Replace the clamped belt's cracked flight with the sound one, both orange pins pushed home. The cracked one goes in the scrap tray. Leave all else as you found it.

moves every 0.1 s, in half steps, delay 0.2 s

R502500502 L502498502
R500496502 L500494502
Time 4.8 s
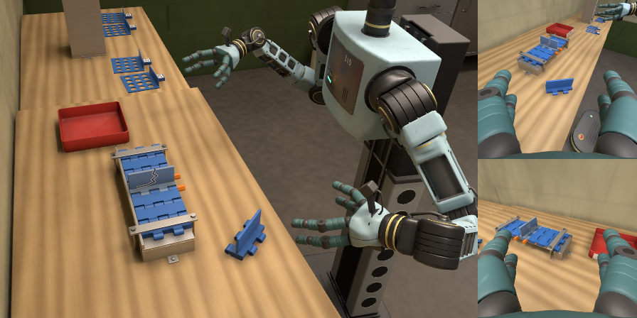C537 R479649555433520429427498569112t519434631i519566631m481566631r481434631e580679598 L546646406432534565566492574112t519566631i519434631m481434631r481566631e627664421

R500482502e500484500 L500482502e500484500
R500466502e500466500 L500466502e500466500
R502448502e498450500 L502448502e500450500
R502436502e494446503 L502436502e498444496
R502436500e496446504 L502436502e498444496
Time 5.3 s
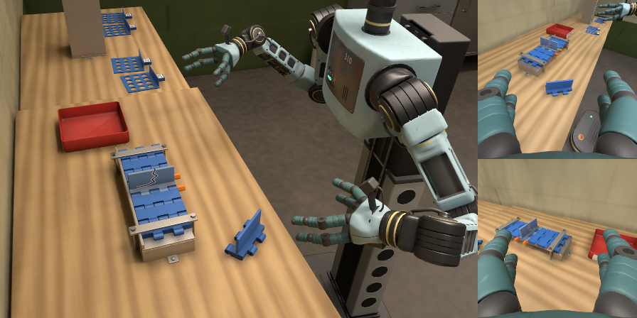C537 R479645555433520429427498569112t519434631i519566631m481566631r481434631e580675598 L545642406432534565566492574112t519566631i519434631m481434631r481566631e627660421

R500440500e496446504 L502440502e498446498
R500446502e500446500 L500444500e500446500
R502448502e502446498 L500446500e500446500
R502448502e502446498 L500446502e500446500
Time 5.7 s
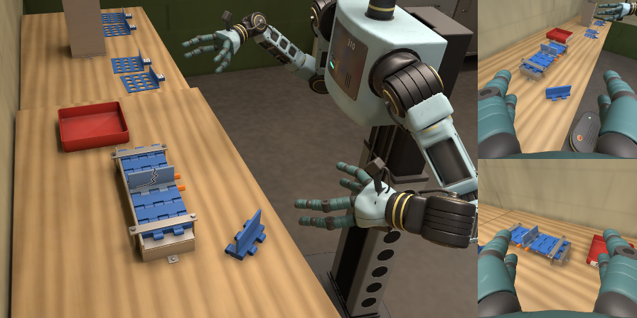C537 R479635555433520429427498569112t519434631i519566631m481566631r481434631e579666599 L546632406432534565566492574112t519566631i519434631m481434631r481566631e627650420

R502450502e504446498 L502450502e502448502
R502458502e509446495 L502458502e503450506
Re509464495
hold
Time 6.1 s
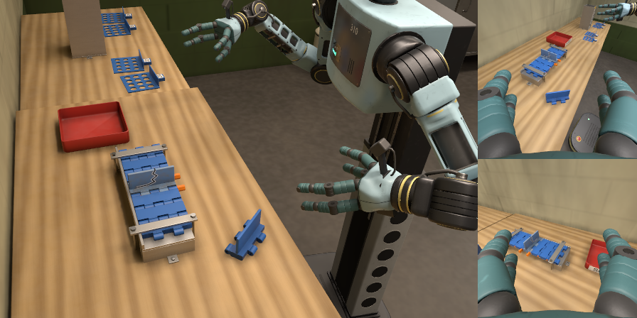C537 R479625555433520429427498569112t519434631i519566631m481566631r481434631e580657598 L545622406432534565566492574112t519566631i519434631m481434631r481566631e627641420

hold
R500498500
hold
hold
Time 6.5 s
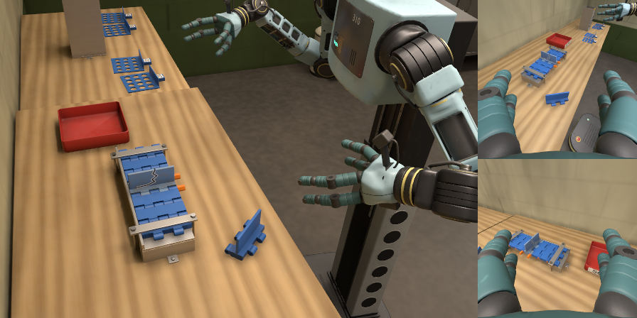C537 R479624555433520429427498569112t519434631i519566631m481566631r481434631e581655598 L546621406432534565566492574112t519566631i519434631m481434631r481566631e627639421

hold
B500499503
B501494514
B502487530
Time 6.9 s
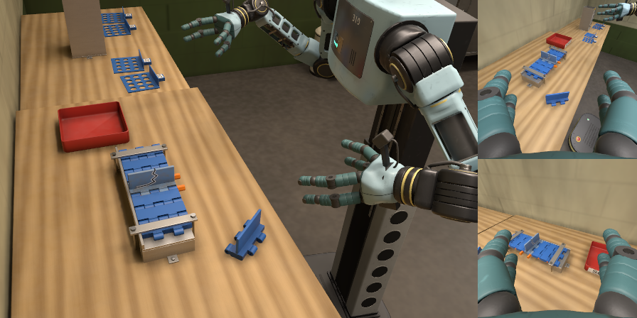C537 R479624554433520429427498568112t519434631i519566631m481566631r481434631e580655598 L546621406431534564566492575112t519566631i519434631m481434631r481566631e628639421

B504480546
B505474558
B505471566
B506470569
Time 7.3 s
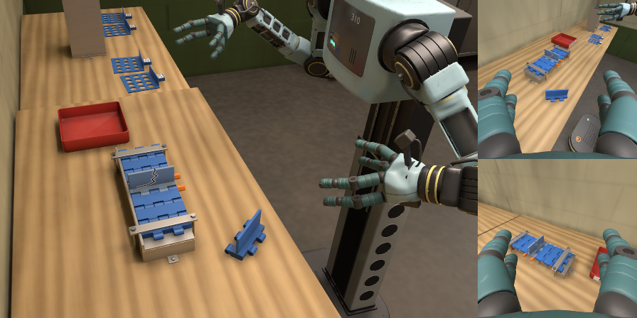C537 R473624546442520421419498559112t519434631i519566631m481566631r481434631e567655602 L557621407424534555556492582112t519566631i519434631m481434631r481566631e636639433

B506470568
B505472563
B504477553
B503483539
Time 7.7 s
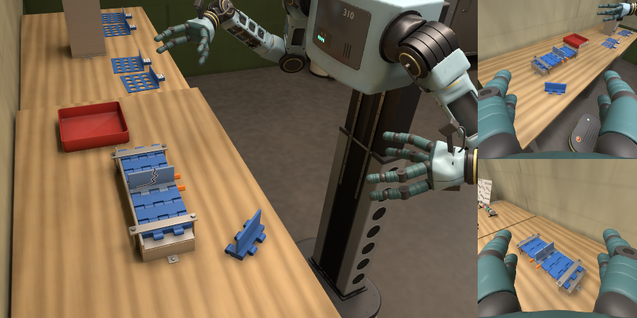C537 R464624532459520411409498541112t519434631i519566631m481566631r481434631e546655606 L575621414414534539538492592112t519566631i519434631m481434631r481566631e648639454

B502490523
hold
hold
hold
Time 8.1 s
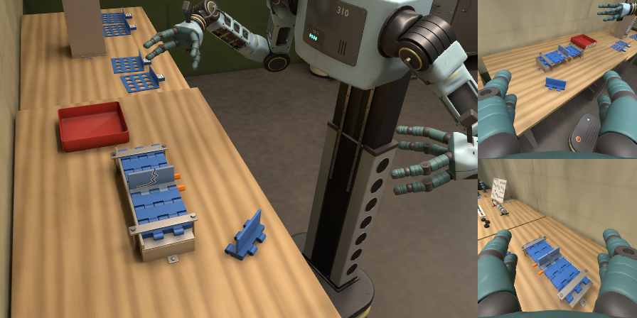C537 R461624527467520408406498534112t519434631i519566631m481566631r481434631e537655606 L581621417412534532531492595112t519566631i519434631m481434631r481566631e651639462

hold
hold
hold
hold
